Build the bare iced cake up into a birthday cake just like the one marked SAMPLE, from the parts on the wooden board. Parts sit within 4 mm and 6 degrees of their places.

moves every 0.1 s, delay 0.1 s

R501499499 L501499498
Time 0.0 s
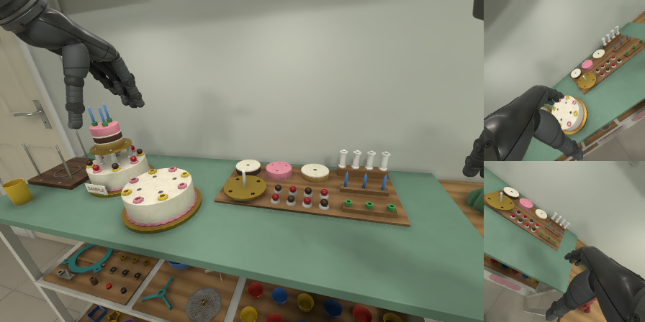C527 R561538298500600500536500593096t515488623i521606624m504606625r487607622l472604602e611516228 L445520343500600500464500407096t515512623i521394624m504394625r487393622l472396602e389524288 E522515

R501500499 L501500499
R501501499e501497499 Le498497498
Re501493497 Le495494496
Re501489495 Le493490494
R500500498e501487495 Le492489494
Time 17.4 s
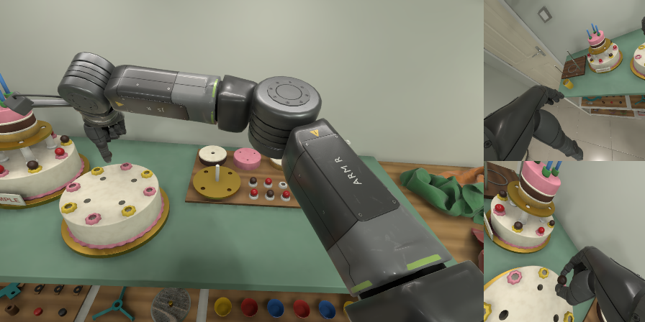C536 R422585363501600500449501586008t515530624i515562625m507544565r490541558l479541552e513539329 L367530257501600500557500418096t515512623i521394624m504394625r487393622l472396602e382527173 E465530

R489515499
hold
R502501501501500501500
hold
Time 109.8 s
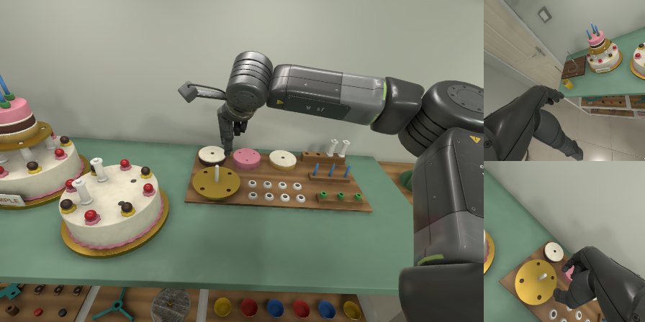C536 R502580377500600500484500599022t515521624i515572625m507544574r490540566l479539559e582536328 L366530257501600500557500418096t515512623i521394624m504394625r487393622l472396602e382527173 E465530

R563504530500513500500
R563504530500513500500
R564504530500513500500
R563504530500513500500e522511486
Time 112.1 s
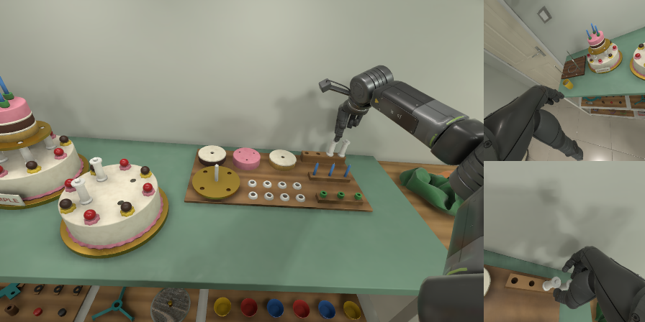C537 R584589416500600500531500595022t515521624i515572625m507544574r490540566l479539559e601548318 L366530257500600500557500418096t515512623i521394624m504394625r487393622l472396602e381527173 E465530

hold
hold
hold
R501508499
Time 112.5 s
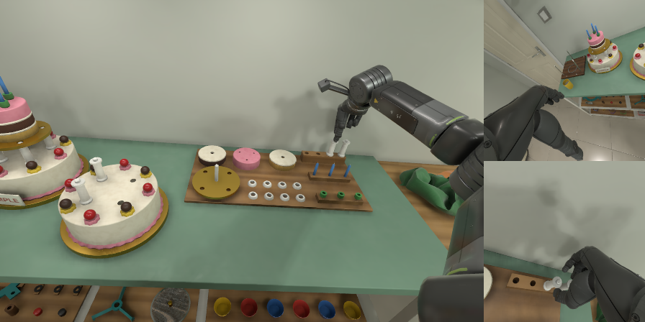C537 R583589416500600500531500595022t515521624i515572625m507544574r490540566l479539559e601548318 L366530257500600500557500418096t515512623i521394624m504394625r487393622l472396602e381527173 E465530

R501516499t500503500i500499500
R501520498t500505500i500496500
R500516499
R500510499t500504500i500496500
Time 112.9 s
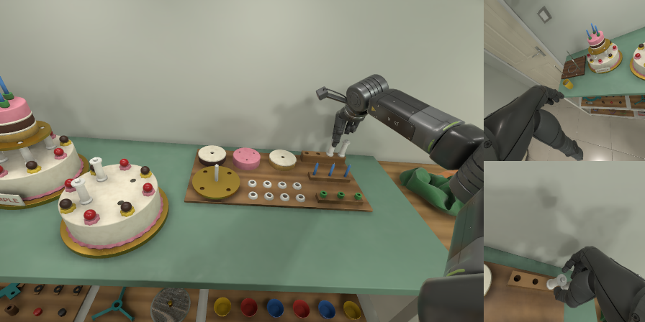C537 R584596416500600500531500595016t515525624i515569625m507544574r490540566l479539559e601550317 L366530257500600500557500418096t515512623i521394624m504394625r487393622l472396602e381527173 E465530

R500504499t500504500i500496500
Rt500504500
Rt500504500i500496500
Rt500504500i500496500
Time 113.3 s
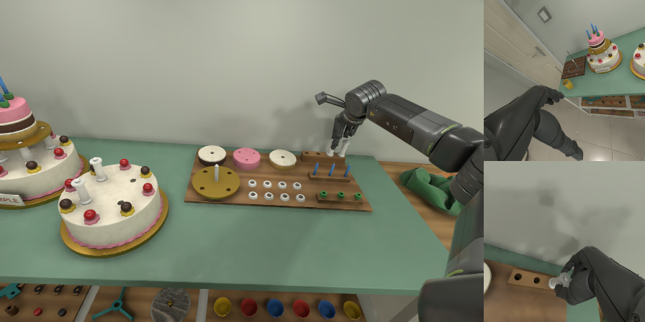C537 R584598416500600500531500595010t516530624i516565625m507544574r490540566l479539559e602550317 L366530257500600500557500418096t515512623i521394624m504394625r487393622l472396602e381527173 E465530

Rt500504500i500496500
Rt499504500i500496500
Rt499504500i500496500
Rt500502499i500498499
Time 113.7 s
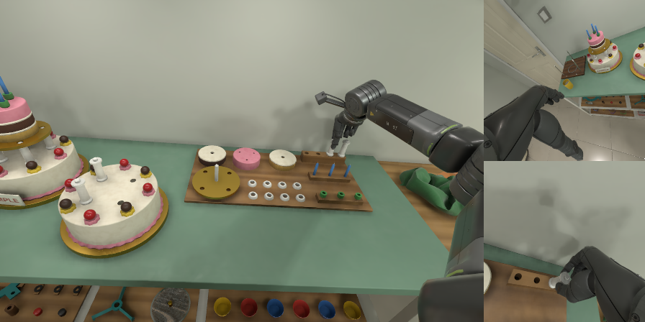C537 R584597416500600500531500595005t515533625i515562626m507544574r490540566l479539559e602550317 L366530257500600500557500418096t515512623i521394624m504394625r487393622l472396602e381527173 E465530

R500493499t501506498i501494498m500500498r500500498l500501498
R500483499m500500497r500500497l501500497
R499471499t501507498i501493498m500500497r500500497l501501497
R498464499m500500497r500500497l501501498
